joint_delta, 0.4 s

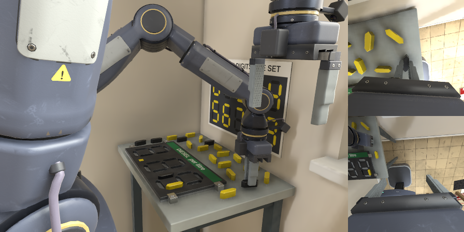R joints -24 13 -5 91 -18 83 22, 422 -171 277, 0 0 -100, 0 -100 0, 110. L joints -20 60 -2 71 -20 57 13, 564 30 22, 0 0 -100, -30 -95 0, 13. Torso joints 536. Base. Camera 102 -439 360, 42 87 -25, 90 -44 0

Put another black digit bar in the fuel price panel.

R500499500499500501500500 L490397494633495473569487 B500500500
